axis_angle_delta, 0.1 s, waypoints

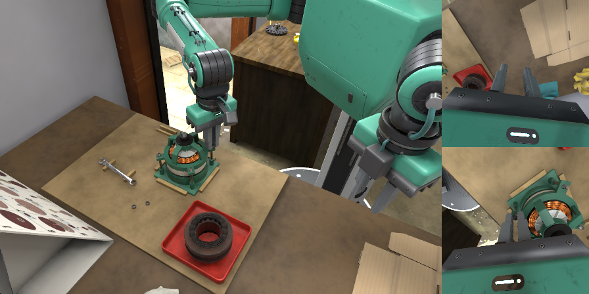R 504 -4 918, 0 -1 -100, 99 14 0, 9. L 406 352 1061, -1 0 -100, 0 100 0, 30. Base. Camera 754 502 1446, -35 -63 -69, -89 46 2

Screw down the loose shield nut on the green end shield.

right position: -0.1 0.0 -0.1; rotation: -0.02 0.02 1.00 3.2; gripper: 1.7
left position: 0.0 0.0 0.0; rotation: -0.04 -0.98 -0.17 0.3
base: 0.0 0.0 0.0
